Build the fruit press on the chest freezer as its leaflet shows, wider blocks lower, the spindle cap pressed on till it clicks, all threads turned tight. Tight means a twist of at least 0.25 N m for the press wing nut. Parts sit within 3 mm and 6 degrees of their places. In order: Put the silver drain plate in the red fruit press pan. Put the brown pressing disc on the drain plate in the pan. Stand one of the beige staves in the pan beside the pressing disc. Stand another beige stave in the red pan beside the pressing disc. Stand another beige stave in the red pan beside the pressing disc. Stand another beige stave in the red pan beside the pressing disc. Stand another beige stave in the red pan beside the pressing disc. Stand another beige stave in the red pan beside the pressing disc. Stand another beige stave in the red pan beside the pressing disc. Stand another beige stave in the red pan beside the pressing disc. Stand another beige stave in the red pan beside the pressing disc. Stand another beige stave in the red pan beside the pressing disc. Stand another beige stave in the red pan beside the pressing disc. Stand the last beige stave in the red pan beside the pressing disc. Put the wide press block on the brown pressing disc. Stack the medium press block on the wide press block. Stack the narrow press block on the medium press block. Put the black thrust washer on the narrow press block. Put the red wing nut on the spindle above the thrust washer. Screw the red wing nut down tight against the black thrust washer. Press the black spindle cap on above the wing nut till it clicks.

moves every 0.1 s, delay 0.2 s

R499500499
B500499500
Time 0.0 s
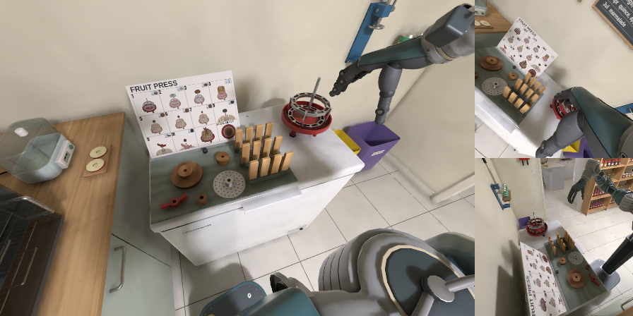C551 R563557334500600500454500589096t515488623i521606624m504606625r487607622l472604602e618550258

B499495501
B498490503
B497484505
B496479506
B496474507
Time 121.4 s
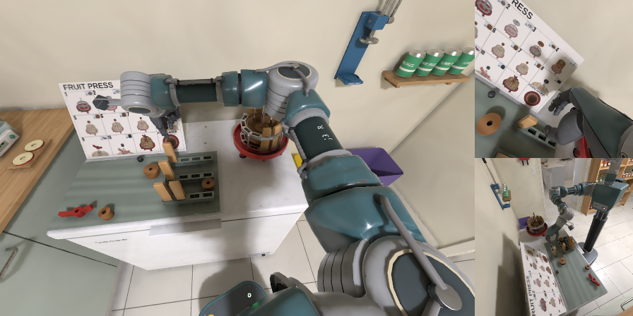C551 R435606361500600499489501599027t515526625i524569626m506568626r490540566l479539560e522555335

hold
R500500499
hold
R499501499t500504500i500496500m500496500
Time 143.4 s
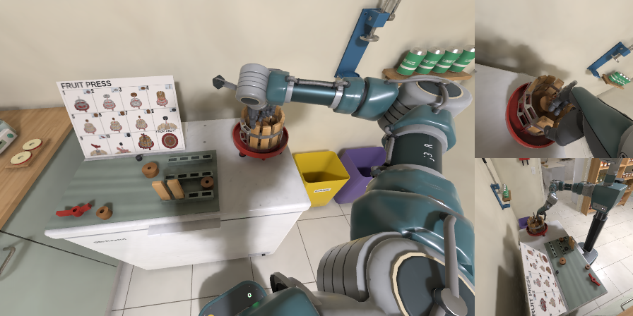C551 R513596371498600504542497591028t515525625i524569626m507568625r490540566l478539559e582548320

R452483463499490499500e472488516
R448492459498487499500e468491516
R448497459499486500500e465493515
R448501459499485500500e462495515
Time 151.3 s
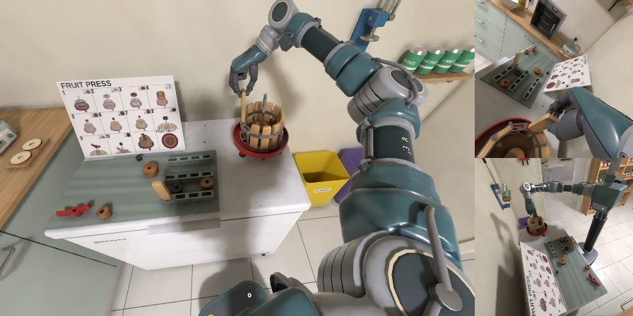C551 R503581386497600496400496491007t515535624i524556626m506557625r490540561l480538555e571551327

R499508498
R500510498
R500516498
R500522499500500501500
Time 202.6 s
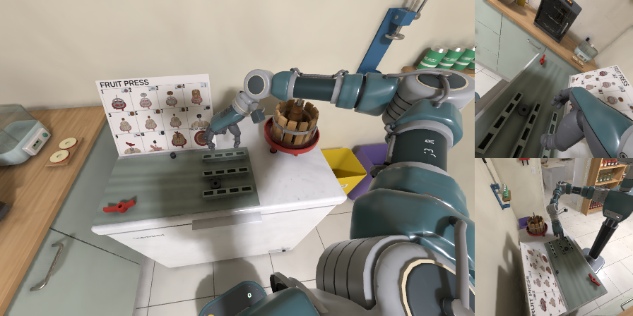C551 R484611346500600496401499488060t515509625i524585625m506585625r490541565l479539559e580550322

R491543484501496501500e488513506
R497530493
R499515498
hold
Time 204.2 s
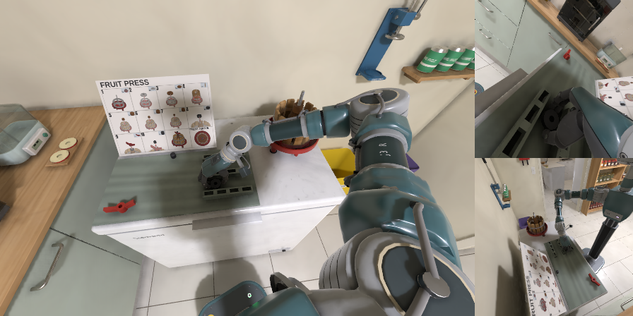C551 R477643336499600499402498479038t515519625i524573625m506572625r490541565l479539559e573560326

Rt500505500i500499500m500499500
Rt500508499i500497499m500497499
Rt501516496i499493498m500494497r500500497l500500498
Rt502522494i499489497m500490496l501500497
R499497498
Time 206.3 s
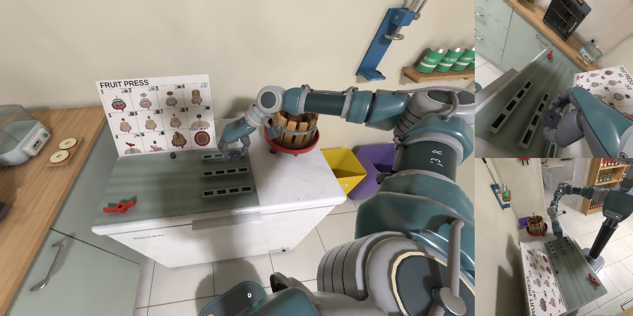C551 R501612354498600501400498492032t515522624i524570625m506569625r490542556l478541551e592552313

R548465535500513499500
R548466535500513499500
R547466534500513500500
R547465534500512500500
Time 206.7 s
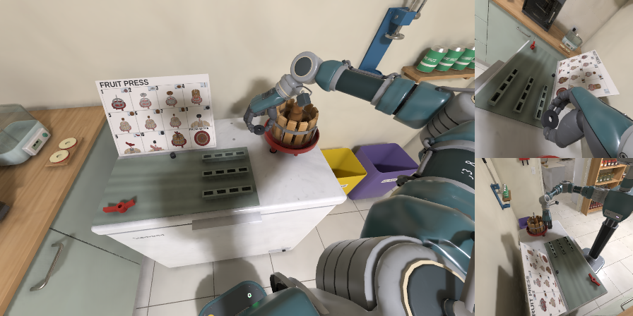C551 R522597370498600501401498511032t515522624i524570625m506569625r490542556l478541551e598551306

R548466535500511499500e496492504
R547467535500509499500e492489508
R544470533500506499500e487489513
R539475529500504499500e483489517
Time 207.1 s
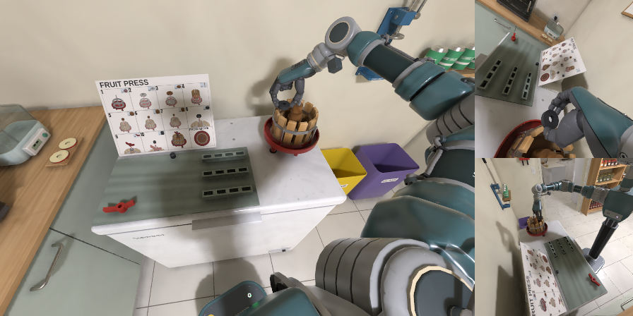C551 R542583385497600501404497527032t515522624i524570625m506569625r490542556l478541551e598548306

R527486520
R515496511
R506500504
hold
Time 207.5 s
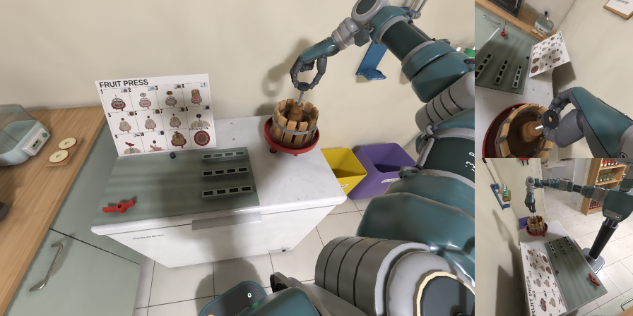C551 R555577395497600500405497530032t515522624i524570625m506569625r490542556l478541551e593545311

hold
R499499498
hold
hold
hold
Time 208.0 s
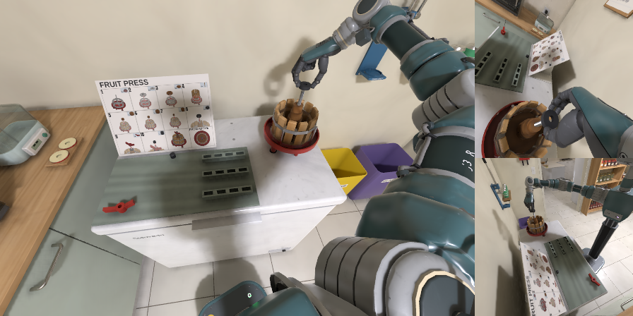C551 R555577395498600501405498530032t515522624i524570625m506569625r490542556l478541551e592545311

R499501499
R498504499
R498505498
R499506498
R500506498
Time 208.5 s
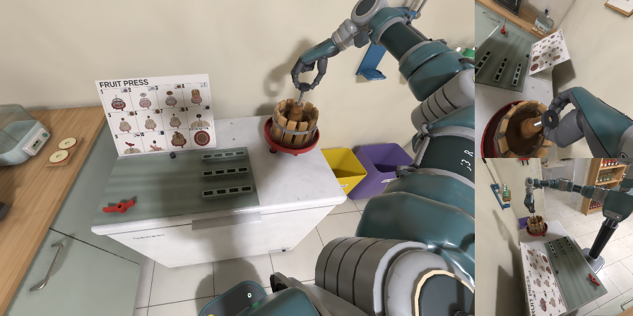C551 R555579395498600501405498530032t515522624i524570625m506569625r490542556l478541551e592545311

R500509498501500501500
R499518498
R499527498
R500528498
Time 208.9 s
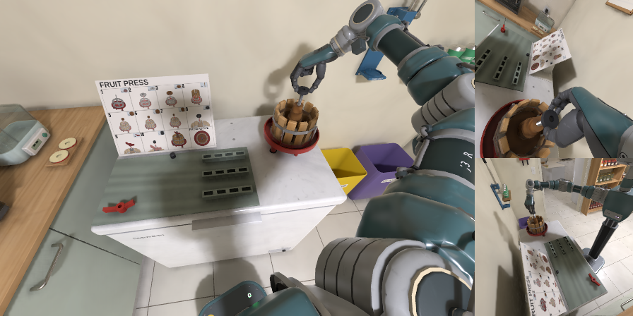C551 R555584396497600501405497530032t515522624i524570625m506569625r490542556l478541551e593547311

R500522498
R499512498
hold
hold
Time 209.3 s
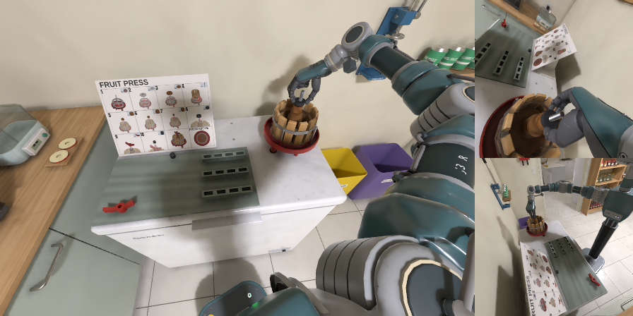C551 R555594396497600501405497530032t515522624i524570625m506569625r490542556l478541551e594550310

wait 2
Rt501516496i498491498m500492497r500501499
R499499498t500506499i499497499m500497499r500501500
R499500498t500499500i500501500m500501500r500499500
Rt500499500r500499500
Rt500499500i501502500m500502500
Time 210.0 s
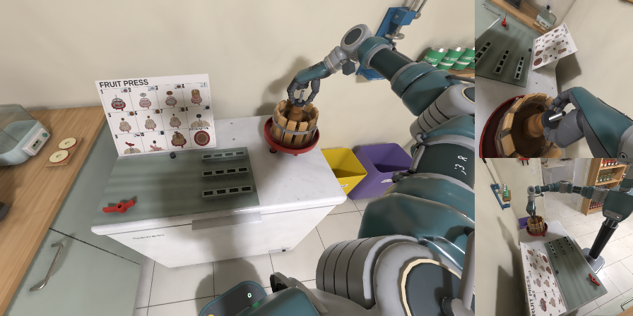C551 R555594396497600501405497530033t515521624i523570625m506569625r490543556l478541551e594550310

Rt500498500i500502500m500502500
Rt500495500i500506500m500507500r500500502l500500501
Rt500491500i500509500m500510500r500499504l501498503
Rt500494500l500498505
Ri500504500r500499506l500499503
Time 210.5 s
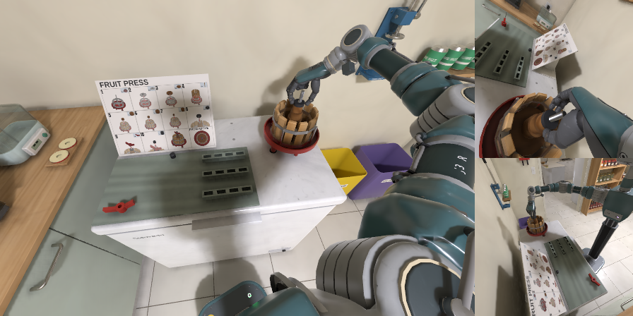C551 R555594396497600501405497530043t515517624i524575625m506575625r490541557l478541552e594550310

Rl500500502
Rm501500500r500500504l501500502
hold
Rr500500502l500500502
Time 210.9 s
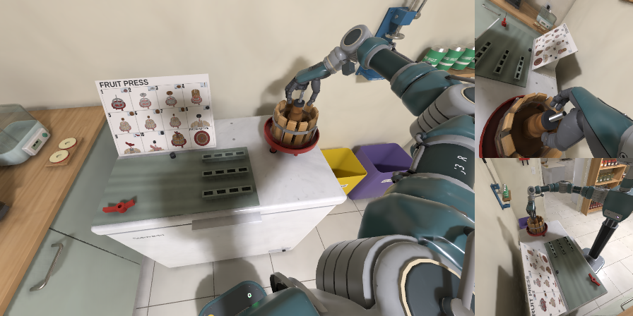C551 R555594396497600501405497530054t515512624i524581625m506581625r490540564l478539556e594550310

Rl500500502
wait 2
R499487498t500503500i499499500m500499500
R497475496t501508500i499496500m500496500r500500499l500500499
R485472486t500503500i500499500m500499500r499500500l500500501e504491495
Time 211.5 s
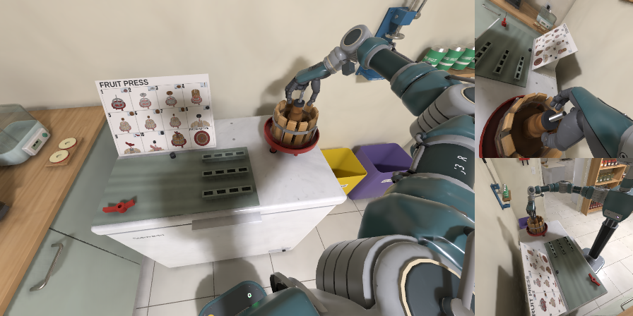C551 R555594396497600501405497530053t515512624i524581625m507581625r490540566l479539559e594550310

R471476475500501500500t500499500
R457482465500504500500r500500501
R448489459500507500500
R443494458500508501500
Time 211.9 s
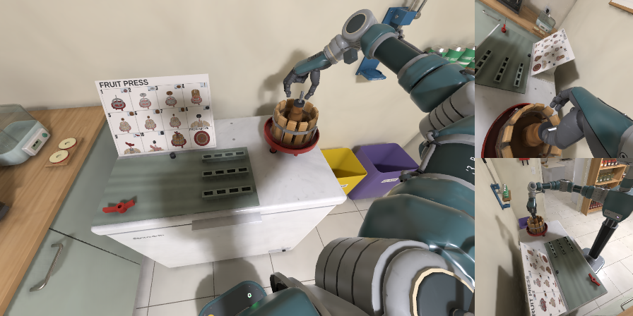C551 R547583389497600502405497531049t515515624i524579625m507580625r490540566l478539560e598548306

R442498459500509501500
R441501460499510500500
R440503460499511500500
R440505461499512501500e489492512
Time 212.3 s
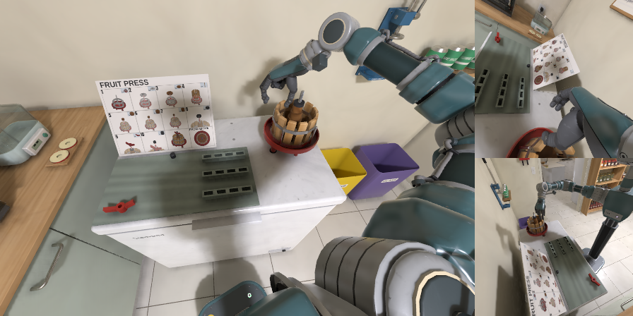C551 R523582372498600502410497543050t515514624i524580625m507580625r490540566l478539560e600549303

R440506462500512501500e482487518
R439507463500513500500e474485525
R438509464499514500500e466482530
R438511466499514501500
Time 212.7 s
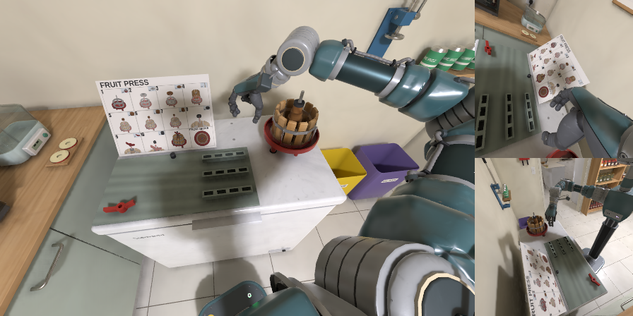C551 R498584356499600502419498558050t515514624i524580625m507580625r490540566l478539560e592544312

R438511467500514501500
R439514467500514500500e435484533
R438515468499514500500e427486529
R438516470499513501500e421491522
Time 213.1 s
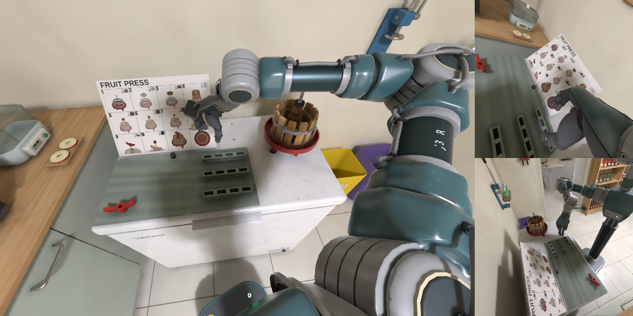C551 R472590341499600501432499574050t515514624i524580625m507580625r490540566l478539560e568536326

R438518470500513501500e417498515
R439520472500513500500e418503508
R439522473500512500500e418510500
R439525474500511500500e422515493
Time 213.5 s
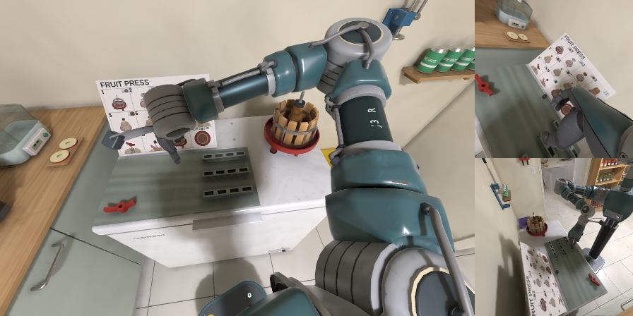C551 R446597329499600500448500585050t515514624i524580625m507580625r490540566l478539560e533534333

R440529475500509501500e427517486
R442533478500508501500
R446537480500507500500
R454544484501505500500e451543478
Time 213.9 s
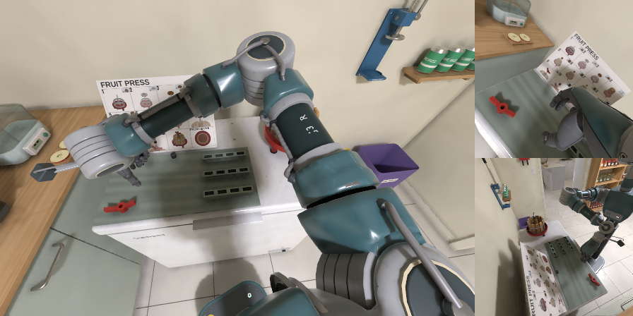C551 R420609318499600499462501592050t515514624i524580625m507580625r490540566l478539560e501542328

R463548488
R478542493e484556487
R492530497500500501500e498549494
R500517500e503527498
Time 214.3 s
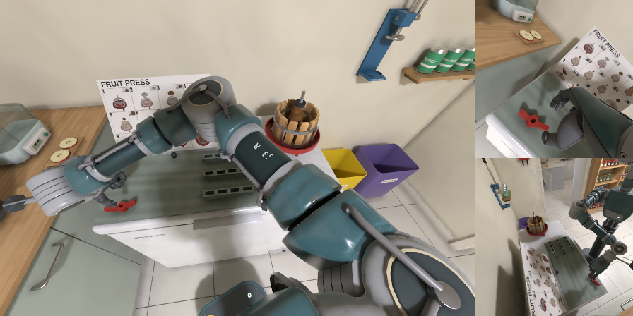C551 R402628312500600499468501595050t515514624i524580625m507580625r490540566l478539560e486561320

Re502508500
hold
hold
hold
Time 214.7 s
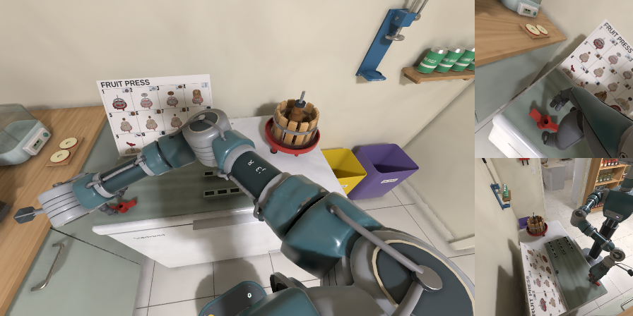C551 R401634312499600498468501595050t515514624i524580625m507580625r490540566l478539560e486568319

hold
R501500500
R502500500
hold
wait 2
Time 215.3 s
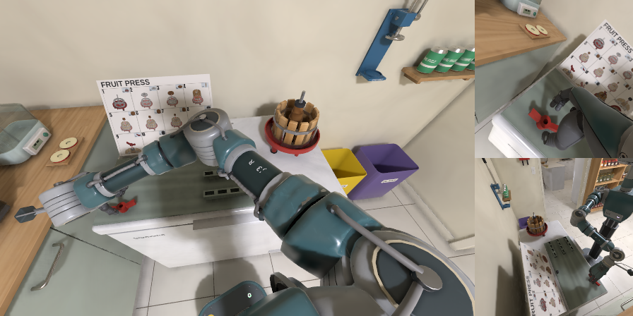C551 R401634312499600498468501595050t515514624i524580625m507580625r490540566l478539560e486568319

R500509499t500505500i500495500m500495500e501512498
R500518499e502523496
R501521499t500505500i500495500m500495500e504528495
R501518499t500504500i500495500m500495500e502525494
